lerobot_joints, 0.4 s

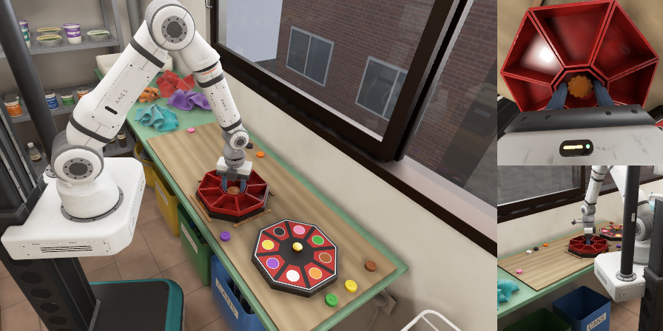R joints -18 35 123 -1 22 -54, 473 130 861, 0 0 -100, 95 -31 0, 52. Torso joints 538. Base. Camera 397 -691 1601, 12 79 -61, 99 -10 6
{"j1.pos": -17.6, "j2.pos": 35.1, "j3.pos": 123.1, "j4.pos": -0.6, "j5.pos": 21.8, "j6.pos": -54.0, "grip.pos": 47, "t1.pos": 538.2, "forward.pos": 0.0, "left.pos": 0.0, "turn_left.pos": 0.0}

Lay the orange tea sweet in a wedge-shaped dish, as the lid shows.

{"j1.pos": -17.6, "j2.pos": 32.2, "j3.pos": 123.2, "j4.pos": -0.6, "j5.pos": 24.6, "j6.pos": -54.1, "grip.pos": 47, "t1.pos": 538.3, "forward.pos": 0.0, "left.pos": 0.0, "turn_left.pos": 0.0}
